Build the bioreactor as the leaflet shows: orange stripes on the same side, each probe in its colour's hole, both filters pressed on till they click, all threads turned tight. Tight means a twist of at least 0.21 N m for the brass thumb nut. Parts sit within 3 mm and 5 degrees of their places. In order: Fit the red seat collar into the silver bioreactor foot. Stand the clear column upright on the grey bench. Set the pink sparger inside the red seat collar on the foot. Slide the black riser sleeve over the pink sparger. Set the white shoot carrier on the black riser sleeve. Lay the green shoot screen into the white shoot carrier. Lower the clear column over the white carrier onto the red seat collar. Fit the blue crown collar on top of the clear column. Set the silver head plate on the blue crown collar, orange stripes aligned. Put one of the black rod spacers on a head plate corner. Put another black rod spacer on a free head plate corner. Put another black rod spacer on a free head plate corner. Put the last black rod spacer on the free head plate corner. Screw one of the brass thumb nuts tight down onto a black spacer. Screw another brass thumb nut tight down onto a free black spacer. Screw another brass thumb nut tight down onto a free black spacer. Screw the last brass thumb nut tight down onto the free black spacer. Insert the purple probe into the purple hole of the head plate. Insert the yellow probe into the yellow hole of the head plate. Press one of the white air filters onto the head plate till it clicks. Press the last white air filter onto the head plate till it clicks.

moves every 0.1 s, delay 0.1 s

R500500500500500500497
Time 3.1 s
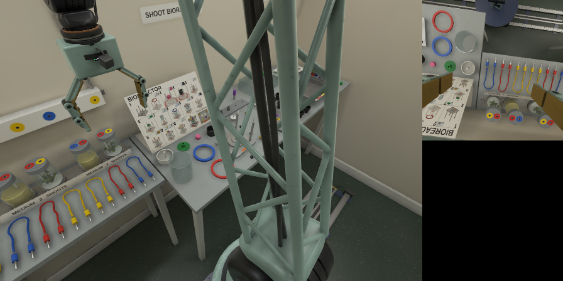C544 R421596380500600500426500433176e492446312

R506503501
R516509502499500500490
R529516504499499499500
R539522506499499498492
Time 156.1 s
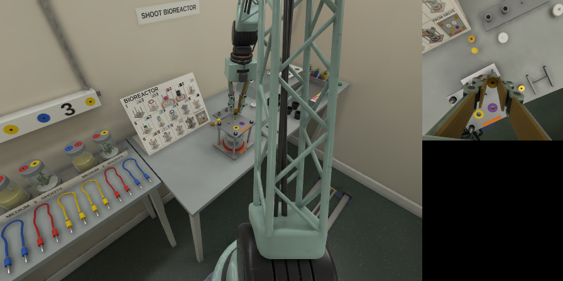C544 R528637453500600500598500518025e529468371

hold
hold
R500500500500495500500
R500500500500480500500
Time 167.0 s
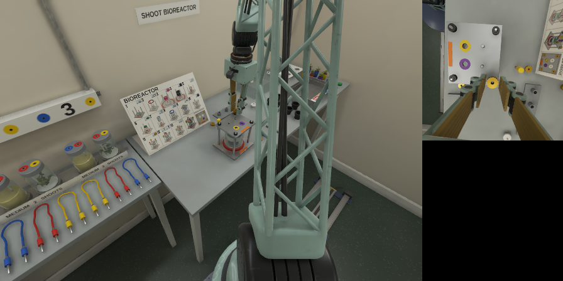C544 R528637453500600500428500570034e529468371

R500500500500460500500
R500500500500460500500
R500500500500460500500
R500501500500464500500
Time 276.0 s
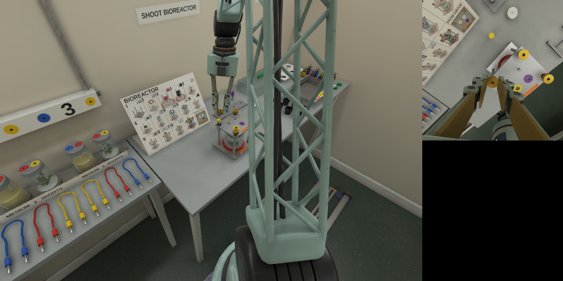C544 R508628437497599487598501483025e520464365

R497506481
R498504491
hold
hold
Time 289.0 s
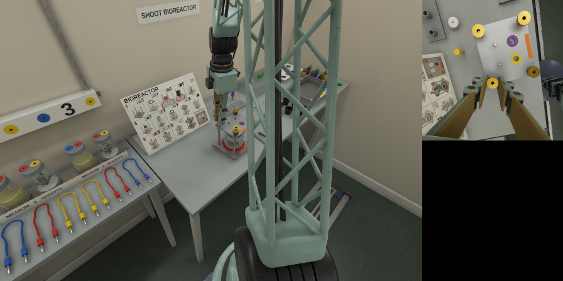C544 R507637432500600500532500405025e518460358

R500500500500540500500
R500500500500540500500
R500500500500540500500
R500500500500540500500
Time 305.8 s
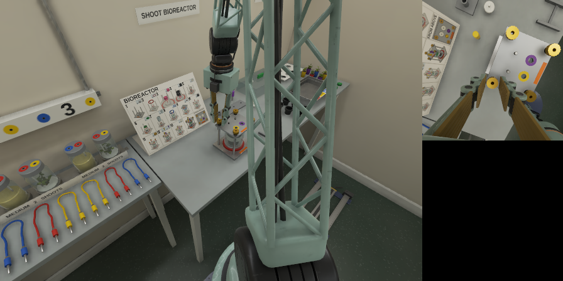C544 R508637432500600500588500452033e518461358

hold
R500500500500501500489
hold
hold
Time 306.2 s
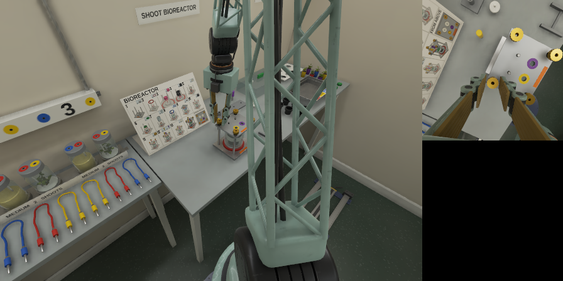C544 R507637432500600500589500455030e518461358

hold
R500500500500502500500
R500500500500515500500
R500500500500530500500
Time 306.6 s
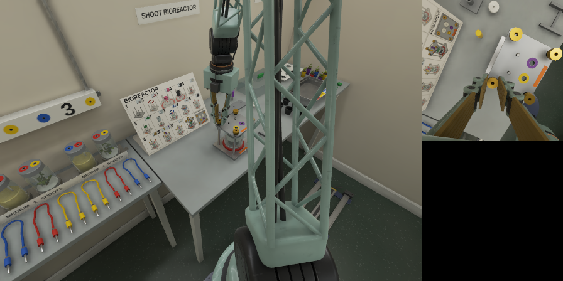C544 R507637432500600500588500452025e518461358

R500500500500539500500
R500500500500541500500
R500500500500540500500
R500500500500540500500
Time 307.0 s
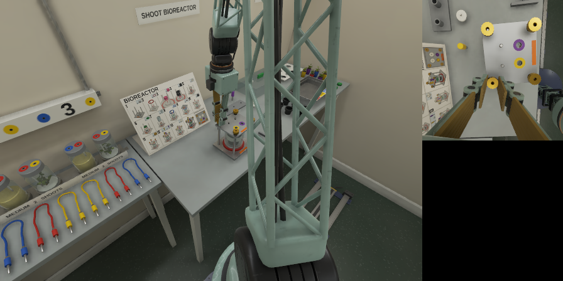C544 R508637432500600500547500412025e518461359

R500500500500540500500
R500500500500540500500
R499500500500540500500
R499500500500540500500
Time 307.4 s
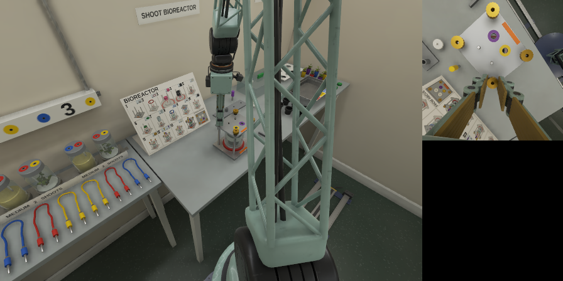C544 R508637432500600500489500401025e518461359

R500500500500540500500
R500500501500540500500
R500500501501540500500
R499500501501540500500
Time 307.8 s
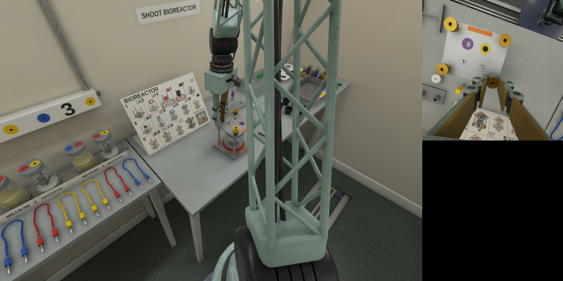C544 R508637432500600500434500424025e518461359

R500500501500540500500
R500500501500540500500
R500500501500540500500
R500500501501540500500
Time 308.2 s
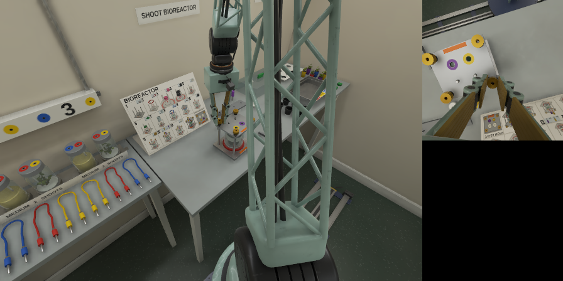C544 R507637432500600500403500475025e518461359

R500500501501540500500
R500499501500540500500
R500499501500540500500
R500500501501540500500
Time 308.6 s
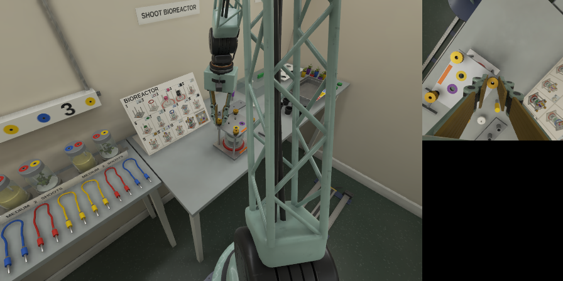C544 R507637432500600499406501535025e518461359

R500500501501540500500
R500499501500540500500
R500499501500540500500
R500499501501540500500
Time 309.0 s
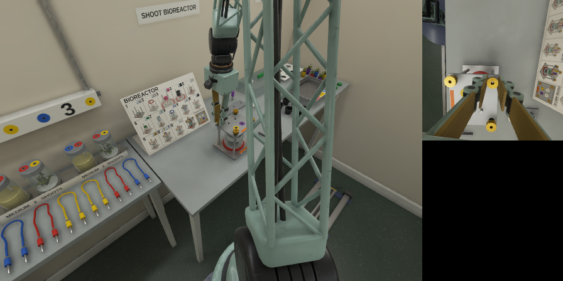C544 R507637432500600499443501582025e517461359

R500499500501540500500
R500499500501540500500
R500499500500540500500
R500499500500540500500
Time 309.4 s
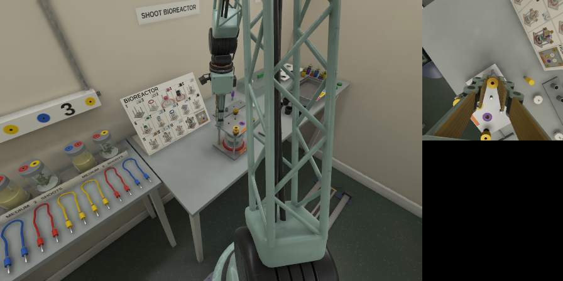C544 R507637432501600500499500600025e517461359

R500499500501540500500
R500499500501540500500
R500499500500540500500
R500499500500540500500
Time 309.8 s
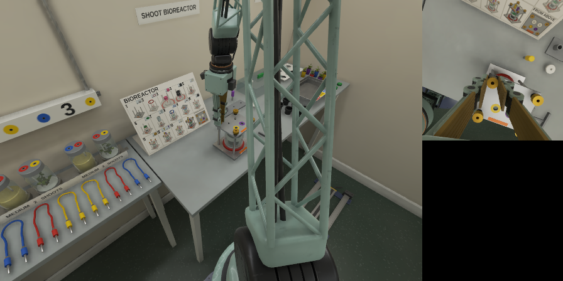C544 R507638432500600500556500583025e517461359

R500499500500540500500
R500499500501540500500
R500499500501531500500
R500499500500515500500
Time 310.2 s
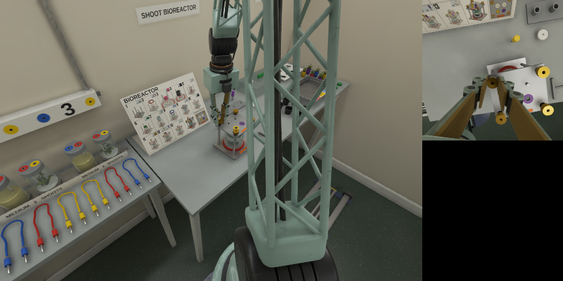C544 R507638432500600500593500537025e517461359

hold
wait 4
R500498500
hold
hold
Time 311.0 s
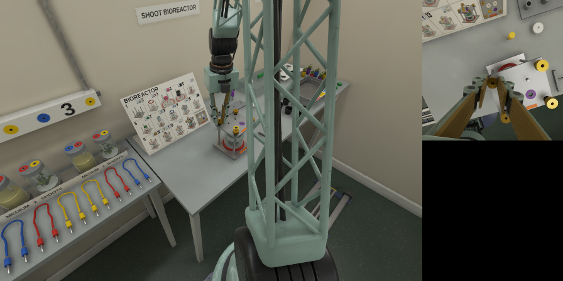C544 R507638432500600500595500531025e518461359

R500498500500500500508
hold
hold
hold
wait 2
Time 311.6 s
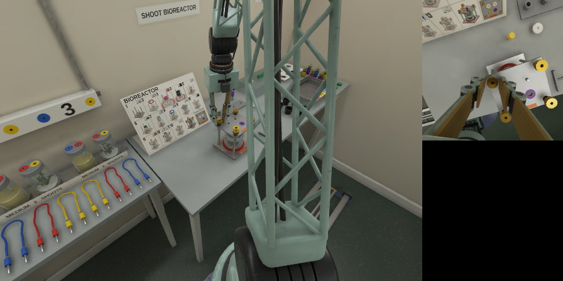C544 R507637432500600500595500531033e518461358

R500501500500491500500
R500500500500475500500
R500500500500463500500
R500500500500460500500
